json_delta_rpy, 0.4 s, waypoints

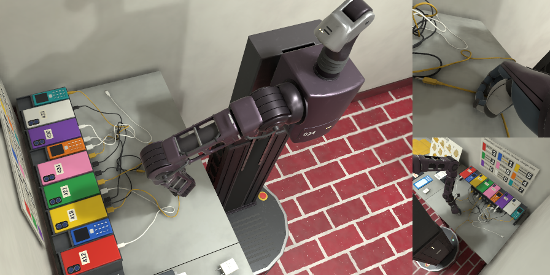R -101 -351 1, -25 -34 -91, -80 61 0, 0, tips 15 33 92, 16 43 92, 6 37 59, -8 33 53, -18 33 48. Base. Camera 569 -668 1450, -44 30 -84, 39 91 12

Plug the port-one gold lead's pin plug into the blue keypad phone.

{"arm": {"position": {"x": 13.9, "y": 30.4, "z": -0.7}, "rotation": {"roll": 0.0, "pitch": 0.0, "yaw": 1.8}, "thumb": {"thumb_x": 0.1, "thumb_y": 4.0, "thumb_z": -3.0}, "index": {"index_x": 1.0, "index_y": -4.2, "index_z": -3.3}, "middle": {"middle_x": 0.0, "middle_y": 0.0, "middle_z": -1.3}, "ring": {"ring_x": 0.0, "ring_y": 1.0, "ring_z": -1.6}, "little": {"little_x": -0.2, "little_y": 1.0, "little_z": -1.6}}, "base": {"forward": 0.3, "left": 0.1, "turn_left": 0.0}}
